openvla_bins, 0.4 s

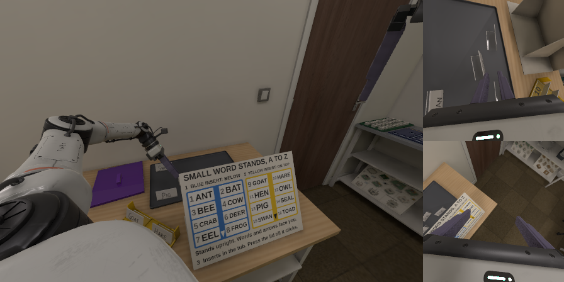R 348 -70 258, 27 64 72, 75 33 -57, 128. L -168 157 741, 55 79 25, 26 12 -96, 24. Base. Camera 588, 0 -87 -50

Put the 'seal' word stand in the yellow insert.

128 128 128 128 128 128 255 134 117 151 126 115 115 48 128 128 128
